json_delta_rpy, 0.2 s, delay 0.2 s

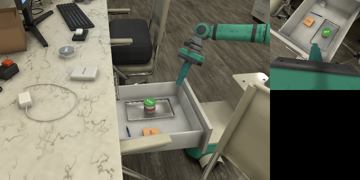R 232 58 176, 41 30 -86, 44 -89 -10, 0. Camera 573 919 837, -10 -78 -62, -99 13 0

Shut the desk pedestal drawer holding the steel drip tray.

{"arm": {"position": {"x": -41.8, "y": 4.0, "z": -8.9}, "rotation": {"roll": 1.9, "pitch": 1.9, "yaw": -4.2}}}
